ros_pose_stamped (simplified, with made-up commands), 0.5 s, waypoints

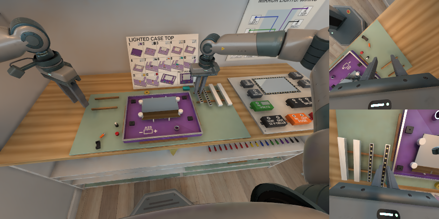R 644 -284 69, 0 0 -100, 5 100 0, 15. L 552 283 172, 0 0 -100, 56 83 0, 50. Base. Camera 131 -12 574, 62 -10 -77, -15 -99 0
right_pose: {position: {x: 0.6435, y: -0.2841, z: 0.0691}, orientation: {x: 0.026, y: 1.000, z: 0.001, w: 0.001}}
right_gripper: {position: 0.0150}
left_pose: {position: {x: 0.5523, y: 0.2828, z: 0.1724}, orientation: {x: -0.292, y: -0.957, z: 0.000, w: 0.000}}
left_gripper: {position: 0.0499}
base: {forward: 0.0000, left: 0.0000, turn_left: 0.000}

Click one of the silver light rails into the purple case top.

right_pose: {position: {x: 0.6160, y: -0.0907, z: 0.0835}, orientation: {x: 0.026, y: 1.000, z: 0.000, w: 0.000}}
right_gripper: {position: 0.0000}
left_pose: {position: {x: 0.5526, y: 0.2836, z: 0.1720}, orientation: {x: -0.291, y: -0.957, z: 0.000, w: 0.000}}
base: {forward: -0.0001, left: -0.0001, turn_left: 0.000}
